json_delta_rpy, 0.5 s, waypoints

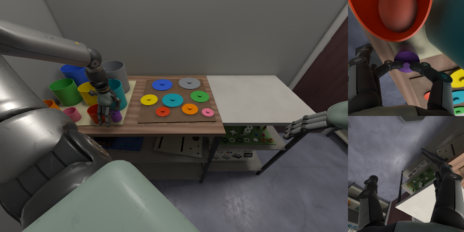R 545 -128 235, 0 0 -100, 0 100 0, 126, tips 0 -75 145, 23 74 147, 0 74 147, -23 74 147. L 303 634 61, 1 0 -100, 94 34 1, 11, tips 0 17 128, 23 -78 145, 0 -13 130, -23 -77 145. Base. Head 40 45. Camera 116 54 562, 54 45 -71, 64 -77 0

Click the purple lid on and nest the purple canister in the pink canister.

{"right": {"position": {"x": 0.1, "y": 0.4, "z": -0.6}}, "left": {"position": {"x": -9.9, "y": 12.6, "z": 104.2}, "rotation": {"roll": 0.1, "pitch": 0.0, "yaw": 1.0}, "grip": 0.00, "thumb": {"thumb_x": 0.0, "thumb_y": -12.0, "thumb_z": -7.0}, "index": {"index_x": 0.0, "index_y": 0.4, "index_z": 0.2}, "middle": {"middle_x": 0.0, "middle_y": 20.8, "middle_z": -14.3}, "ring": {"ring_x": 0.0, "ring_y": -0.1, "ring_z": -0.1}}, "base": {"forward": 0.0, "left": -0.1, "turn_left": 0.0}, "head": {"pan": -0.2, "tilt": 0.0}}
